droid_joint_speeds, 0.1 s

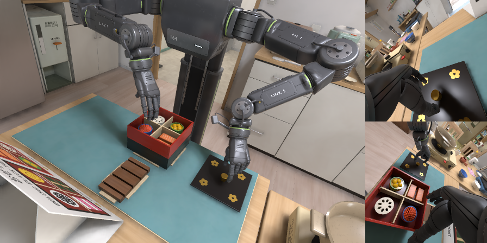R joints 84 19 -90 98 80 -65 8, 459 58 912, -5 -22 -97, 30 93 -22, 81, tips 13 -10 103, 18 89 104, 4 89 105, -10 90 102, -24 87 86. L joints 100 73 -140 123 23 -61 110, 423 362 784, 0 0 -100, -86 -50 0, 34, tips 12 -7 105, 13 -72 106, 5 -36 62, -9 -34 55, -18 -33 50. Torso joints 682. Base. Camera 927 381 1281, -75 -31 -59, -48 86 17

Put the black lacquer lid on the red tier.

[-0.32, 1.25, 0.19, 0.94, -0.42, 0.32, 0.28, 0.00, 0.000, 0.000, 0.000, 0.000, 0.000, 0.000, 0.000, 0.000, 0.000, 0.000, 0.000, 0.000, 0.000, 0.000, 0.000, 0.00, 0.00, 0.00, -0.01, 0.00, 0.01, 0.00, 0.58, 0.000, 0.000, 0.000, 0.000, 0.000, 0.000, 0.000, 0.000, 0.000, 0.000, 0.000, 0.000, 0.000, 0.000, 0.000, 0.001, 0.000, 0.000, 0.00]
